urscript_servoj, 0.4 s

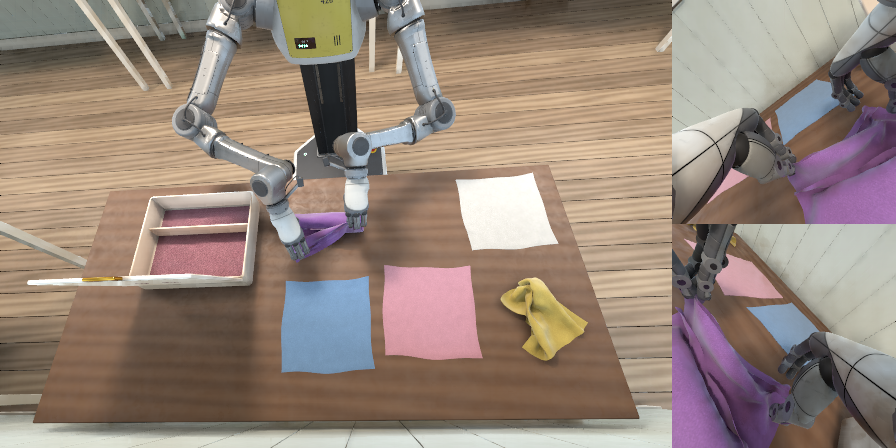R joints 56 37 -63 92 38 -60 48, 735 -88 49, 1 0 -100, 93 36 1, 47, tips 13 19 134, 25 82 135, 6 82 135, -11 83 131. L joints 42 28 -50 105 8 -83 64, 694 83 90, 20 0 -98, -98 0 -20, 0, tips 17 -42 135, 25 -54 135, 5 -52 136, -11 -52 132. Torso joints 709. Base. Camera 1143 103 999, -44 -7 -89, 1 100 -9
servoj([0.9704, 0.6395, -1.0978, 1.6023, 0.6701, -1.0558, 0.8324]) # right
rq_move(140) # right
set_thumb([0.013, 0.019, 0.134]) # right
set_index([0.025, 0.082, 0.135]) # right
set_middle([0.006, 0.082, 0.135]) # right
set_ring([-0.011, 0.083, 0.131]) # right
servoj([0.7387, 0.4811, -0.8768, 1.8283, 0.1335, -1.4496, 1.1147]) # left
rq_move(255) # left
set_thumb([0.017, -0.042, 0.135]) # left
set_index([0.025, -0.054, 0.135]) # left
set_middle([0.005, -0.052, 0.136]) # left
set_ring([-0.011, -0.052, 0.132]) # left
set_torso([0.709])
set_base([0.000, 0.000, 0.0000])

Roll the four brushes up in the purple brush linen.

servoj([0.9567, 0.6220, -1.1143, 1.5603, 0.6940, -0.9975, 0.7658]) # right
rq_move(135) # right
set_index([0.025, 0.083, 0.135]) # right
set_middle([0.006, 0.084, 0.135]) # right
set_thumb([0.020, -0.068, 0.125]) # left
set_index([0.022, -0.041, 0.130]) # left
set_middle([0.006, -0.045, 0.132]) # left
set_base([0.000, 0.000, -0.0002])
